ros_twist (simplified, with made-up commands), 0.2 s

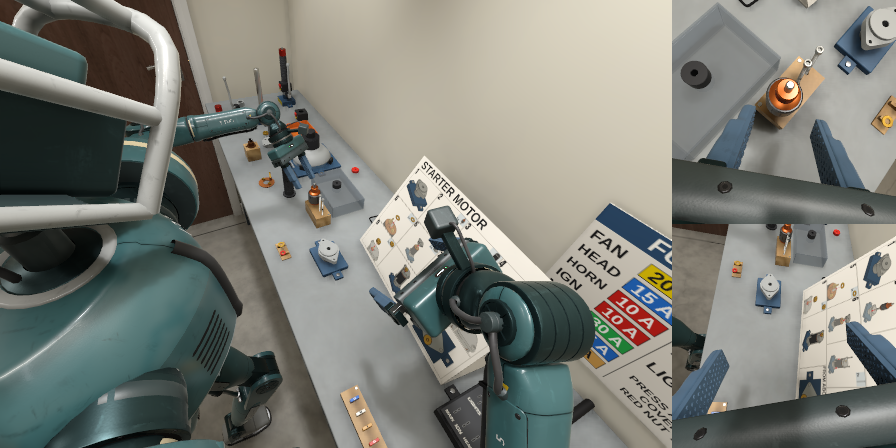R 407 -54 314, 6 75 -66, 91 23 34, 110. L 398 452 116, 31 -48 -82, -84 -54 -1, 53. Base. Camera 201 -253 673, 28 64 -71, 93 -37 3

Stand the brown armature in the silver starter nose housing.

right_twist: {linear: {x: 0.000, y: 0.000, z: 0.000}, angular: {x: 0.00, y: 0.00, z: 0.00}}
right_gripper: {position: 0.110}
left_twist: {linear: {x: 0.053, y: -0.072, z: -0.102}, angular: {x: 0.00, y: 0.00, z: 0.00}}
left_gripper: {position: 0.053}
cmd_vel: {linear: {x: 0.000, y: 0.000}, angular: {z: 0.00}}
